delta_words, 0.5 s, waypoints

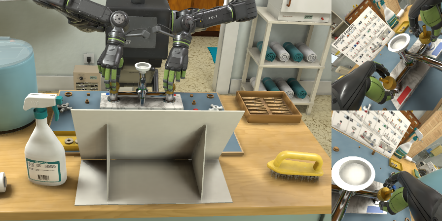R -143 645 1275, 0 100 0, -23 0 -97, 41, tips 14 18 124, 24 73 126, 7 75 126, -9 41 56, -22 41 51. L 59 645 1295, 0 100 0, 23 0 97, 40, tips 16 -19 124, 24 -75 126, 6 -74 126, -10 -41 57, -22 -41 51. Base. Camera 744, 3 50 86, 100 -7 0

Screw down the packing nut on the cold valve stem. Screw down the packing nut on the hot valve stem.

R left 1 ccw 54 close 1t500501500i500501500m500499500r499499508l501498505 L left 1 down 1 near 2 ccw 54 open 1t499500500i500500500m501499500r500501506l501502507 B500500500
